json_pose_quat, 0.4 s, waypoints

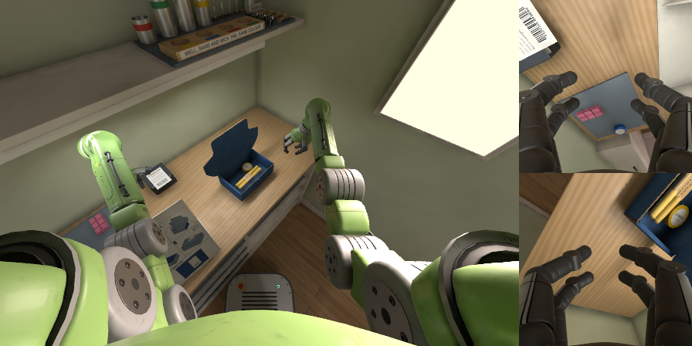R 681 -159 1032, 17 20 -96, 1 98 21, 32, tips 19 -24 146, 18 24 147, -18 24 147, -18 -24 146. L 419 480 1050, -10 13 -99, -92 -38 4, 67, tips 19 42 146, 18 -41 147, -18 -42 147, -18 42 147. Base. Head 0 55. Camera 106 1 1655, 57 0 -82, 0 -100 0
{"right": {"position": [0.681, -0.159, 1.032], "rotation": [0.083, 0.016, 0.991, 0.105], "gripper": 0.032, "thumb": [0.019, -0.024, 0.146], "index": [0.018, 0.024, 0.147], "middle": [-0.018, 0.024, 0.147], "ring": [-0.018, -0.024, 0.146]}, "left": {"position": [0.419, 0.480, 1.050], "rotation": [0.026, -0.828, 0.555, 0.079], "gripper": 0.067, "thumb": [0.019, 0.042, 0.146], "index": [0.018, -0.041, 0.147], "middle": [-0.018, -0.042, 0.147], "ring": [-0.018, 0.042, 0.147]}, "base": [0.000, 0.000, 0.000], "head": [0.000, 0.962]}

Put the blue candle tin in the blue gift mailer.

{"right": {"position": [0.682, -0.158, 1.032], "thumb": [0.019, -0.024, 0.147], "ring": [-0.018, -0.023, 0.147]}, "left": {"position": [0.358, 0.638, 1.043], "rotation": [0.024, -0.861, 0.504, 0.066], "index": [0.018, -0.042, 0.147]}}
